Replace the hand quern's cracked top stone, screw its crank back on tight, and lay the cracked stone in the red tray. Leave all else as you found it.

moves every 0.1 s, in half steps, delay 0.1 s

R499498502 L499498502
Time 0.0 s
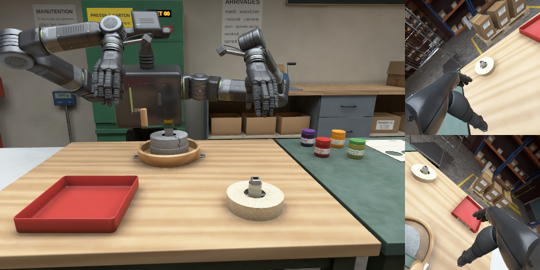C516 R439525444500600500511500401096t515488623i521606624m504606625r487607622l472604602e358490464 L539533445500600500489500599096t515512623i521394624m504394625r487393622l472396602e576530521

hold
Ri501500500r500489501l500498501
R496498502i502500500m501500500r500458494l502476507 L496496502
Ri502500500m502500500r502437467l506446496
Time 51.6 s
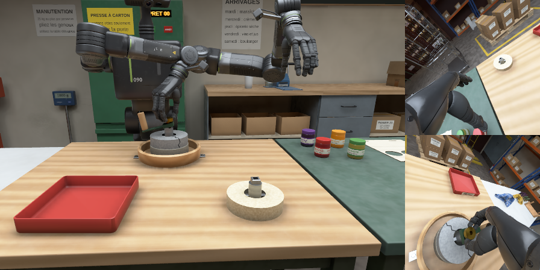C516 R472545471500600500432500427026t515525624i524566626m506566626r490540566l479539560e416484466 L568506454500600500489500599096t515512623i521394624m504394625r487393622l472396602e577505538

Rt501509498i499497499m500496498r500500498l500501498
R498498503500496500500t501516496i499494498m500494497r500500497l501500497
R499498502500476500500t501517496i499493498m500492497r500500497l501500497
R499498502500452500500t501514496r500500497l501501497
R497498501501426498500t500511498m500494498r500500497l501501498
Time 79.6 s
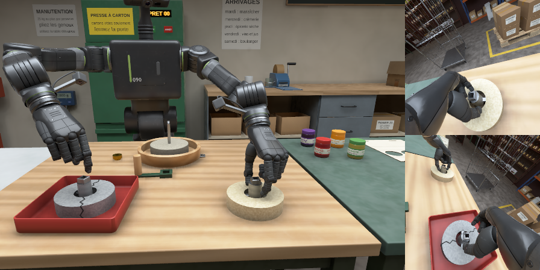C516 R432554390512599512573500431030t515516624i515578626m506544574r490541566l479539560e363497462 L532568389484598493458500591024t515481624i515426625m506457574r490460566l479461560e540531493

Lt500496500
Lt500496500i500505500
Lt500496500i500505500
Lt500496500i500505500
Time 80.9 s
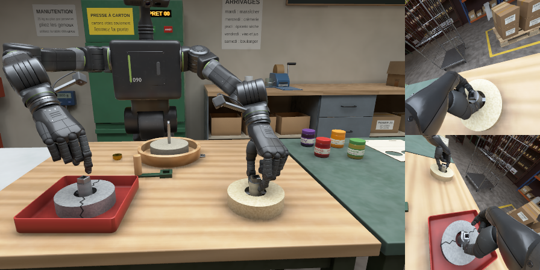C516 R433554389512599513573500431030t515516624i515578626m506544574r490541566l479539560e363497462 L531565390484599494460499592010t514471624i515435625m506456569r491460561l479460555e541530493

L473424537500530500500m500500497r500500497l500500498
L462428554500536500500
L453436565500538500500m500500497r499499498l500499498e536492526
L444444574500542500500e535496530
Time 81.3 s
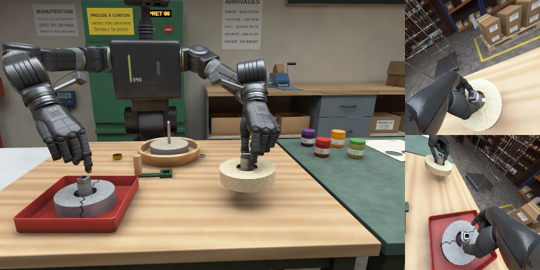C516 R433554390512599512573500431030t515516624i515578626m506544574r490541566l479539560e363497462 L526553397483599496480500598010t514471624i515435625m506456566r491460558l479460553e546528496

L440448580502542501500e531498530
L438450584502542501500t508459479m500499499r500499499l500499499e527498528
L436454587502542501500e524498525
L433454587501542503500e519498522
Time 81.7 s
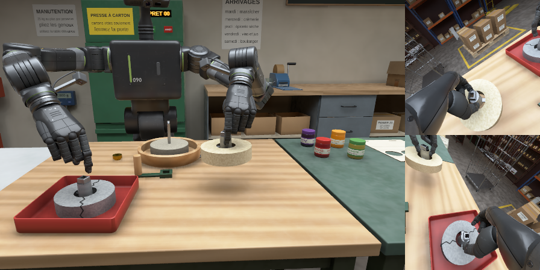C516 R433554390512599512573500431030t515516624i515578626m506544574r490541566l479539560e363497462 L514545413483599501508500600010t514471624i515435625m506456563r490459557l478459551e553528503

L433458587502540501500r500498499e517498518
L433460587502540501500e513496513
L433458590502542501500
L432458589502542501500
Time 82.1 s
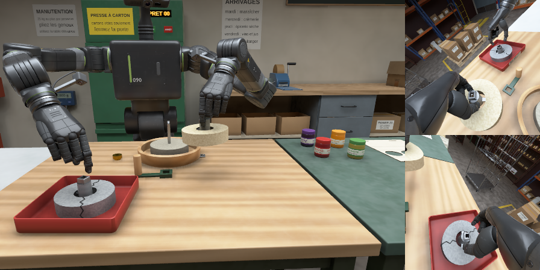C516 R433554390512599513573500431030t515516624i515578626m506544574r490541566l479539560e363497462 L501538431484599506536500593010t515471624i515435625m506455563r490457556l478458551e557528507

L432462589502542501500
L434464586502542501500
L437466585502542501500
L436472582501542503500
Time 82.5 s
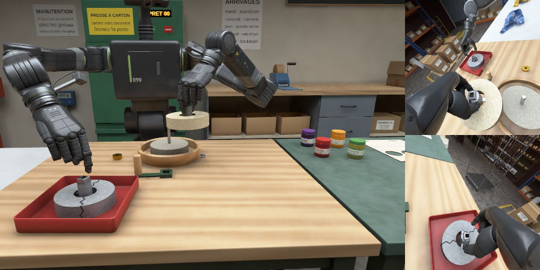C516 R433554390512599512573500431030t515516624i515578626m506544574r490541566l479539560e363497462 L488532449487599510561500579010t515471624i515435625m506455563r490457556l478458551e557527508

L438478579501540503500
L442486574502540501500
L450494565502538501500
L461506551502534501500
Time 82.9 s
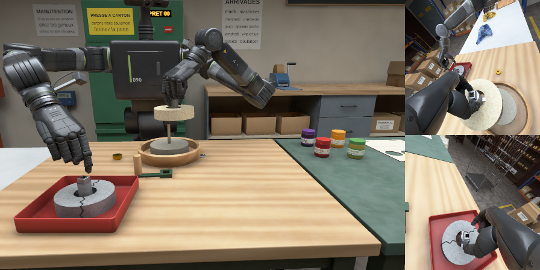C516 R432554390512599512573500431030t515516624i515578626m506544574r490541566l479539560e363497462 L477530464490599514581500559010t515471624i515435625m506455563r490457556l478458551e555528505

L471516536502530501500
L483522522500522500500
L491522511500512500500
L497516505
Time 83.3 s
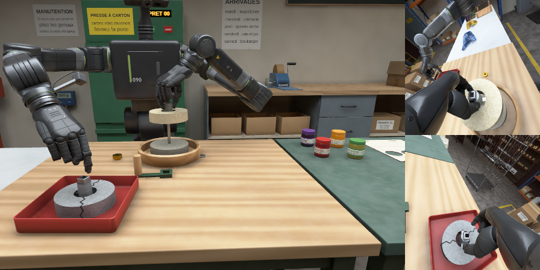C516 R432554390512599512573500431030t515516624i515578626m506544574r490541566l479539560e363497462 L472535470493599515590500543010t515471624i515435625m506455563r490457556l478458551e553531504

L499504502502502501500
hold
hold
hold
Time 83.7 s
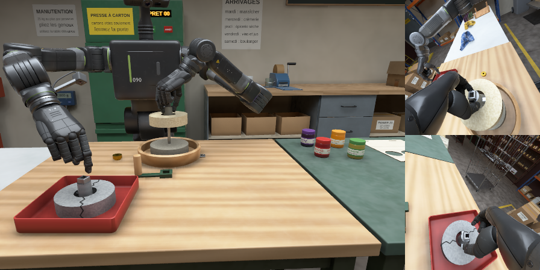C516 R433554390512599512573500431030t515516624i515578626m506544574r490541566l479539560e363497462 L472537471493598516591500542010t515471624i515435625m506455563r490457556l478458551e552533506

hold
L498494499
L498498499t505459479
L499502502
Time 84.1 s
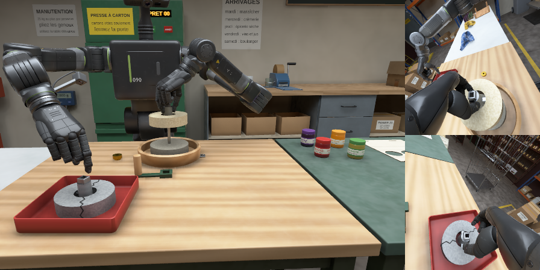C516 R432554390512599512573500431030t515516624i515578626m506544574r490541566l479539560e363497462 L472538470493598516591500542010t515471624i515435625m506455563r490457556l478458551e552533506

L499504502
L499502502
L499498502
hold
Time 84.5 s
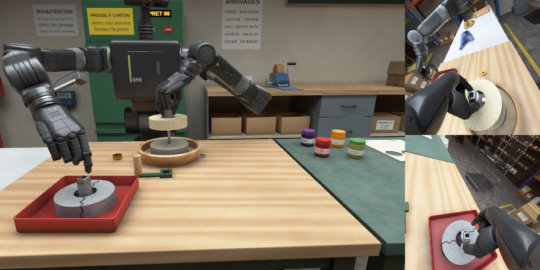C516 R432554390512599512573500431030t515516624i515578626m506544574r490541566l479539560e363497462 L472540470493598516591500542010t514471624i515435625m506455563r490457556l478458551e552534506

hold
hold
L499506502
L499522502
L501540503
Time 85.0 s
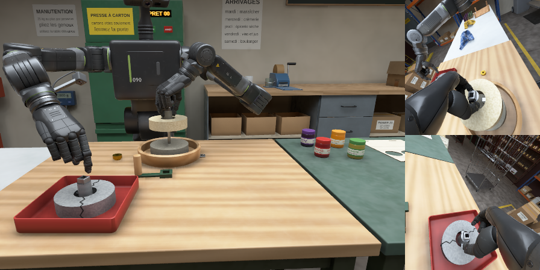C516 R432554390512599512573500431030t515516624i515578626m506544574r490541566l479539560e363497462 L472542470493598516591500542010t514471624i515435625m506455563r490457556l478458551e553534507

L501548503
L499546502
L499534502
L499520502
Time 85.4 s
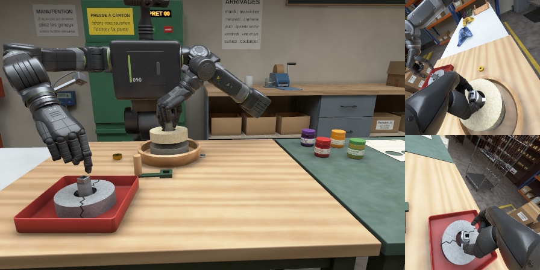C516 R432554390512599512573500431030t515516624i515578626m506544574r490541566l479539560e363497462 L472552470493598516591500542010t514471624i515435625m506455563r490457556l478458551e553539512

L499512502
hold
L499496502
hold
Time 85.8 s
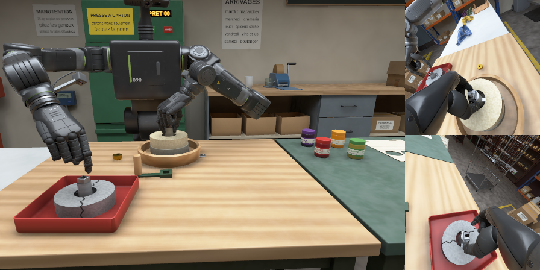C516 R432554390512599512573500431030t515516624i515578626m506544574r490541566l479539560e363497462 L472555470493598516591500542010t514471624i515435625m506455563r490457556l478458551e553540514

hold
Ri500501500m500500501
Rt500494501i502508501m499501512
Rt500484501i505518501m499511532
Rt500477500i506523499m499539546
Rt500479498i503516498m501559536
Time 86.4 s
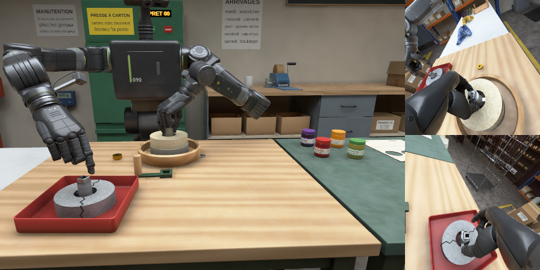C516 R432554390512599512573500431051t515504625i518592627m505549599r490541566l479539560e363497462 L472555470493598516591500542010t514471624i515435625m506455563r490457556l478458551e553540514

Ri504509498m501546516
Ri503504499m501526502
hold
hold
